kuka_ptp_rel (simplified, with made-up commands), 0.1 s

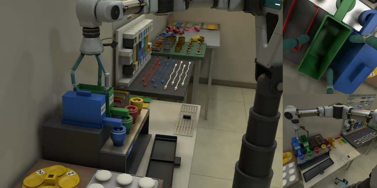R joints 86 11 -88 62 87 -90 -14, 703 -34 304, -2 0 -100, 42 91 -1, 94, tips 0 -55 199, 46 26 199, -45 26 199. Torso joints 460. Base. Camera 765 1079 742, -20 -91 -37, -98 20 3

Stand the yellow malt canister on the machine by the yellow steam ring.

PTP_REL {A1 0.92, A2 0.87, A3 0.68, A4 1.03, A5 0.47, A6 -1.21, A7 0.17}
GRIP(92.6)
